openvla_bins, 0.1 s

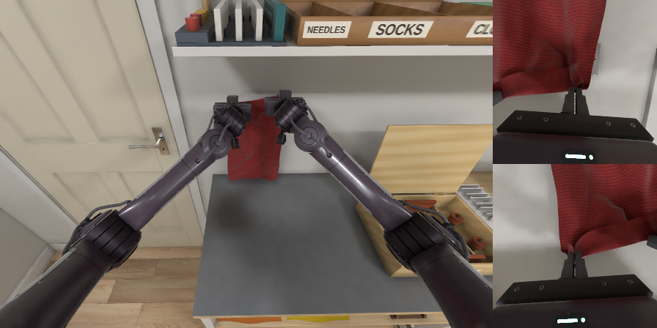R 112 -214 691, 1 -46 89, -100 -1 1, 2. L -39 -202 705, 1 -46 89, -100 -1 1, 2. Base. Head 0 42. Camera 1548, 0 -74 -67

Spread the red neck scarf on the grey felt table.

128 137 128 124 128 128 0 128 137 128 125 128 128 0 128 128 128 128 128
